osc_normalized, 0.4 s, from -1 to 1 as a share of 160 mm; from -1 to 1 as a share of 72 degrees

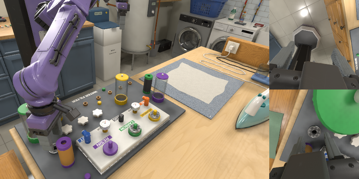R 112 -726 66, 0 1 -100, 30 95 1, 49. L 417 -75 247, 0 0 -100, 0 -100 0, 94. Base. Camera 244 -1115 509, 23 79 -56, 97 -22 8

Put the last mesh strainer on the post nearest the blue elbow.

[0.000, 0.003, -0.046, 0.000, 0.000, 0.000, -0.05, 0.000, 0.000, 0.000, 0.000, 0.000, 0.000, -1.00, 0.000, 0.000, 0.000]
